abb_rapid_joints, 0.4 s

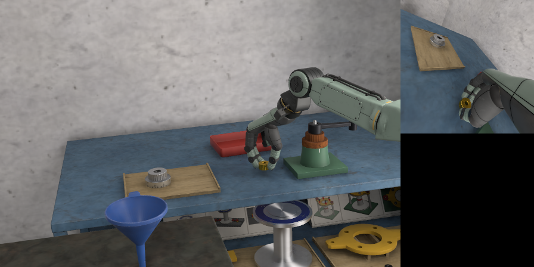R joints -32 4 98 5 -65 -8, 509 309 34, 0 -1 -100, 77 64 0, 22, tips 20 36 148, 31 77 150, 8 77 149, -13 51 67. Torso joints 780. Camera -846 583 584, 95 -7 -32, -10 -99 -6
MoveAbsJ [-32.0,4.2,97.6,4.9,-65.3,-8.4], vmax, fine, tool0;
g_MoveTo 21.9;
Set_thumb [19.6,36.0,148.0];
Set_index [31.0,76.9,149.7];
Set_middle [8.1,77.1,149.2];
Set_ring [-13.4,50.7,67.3];
Set_torso [780.0];

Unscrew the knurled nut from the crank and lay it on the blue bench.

MoveAbsJ [-32.0,4.0,95.4,5.0,-62.6,-8.6], vmax, fine, tool0;
g_MoveTo 7.3;
Set_thumb [21.2,58.2,140.7];
Set_index [28.9,65.1,146.1];
Set_middle [7.9,66.6,144.7];
Set_ring [-13.4,50.8,67.2];
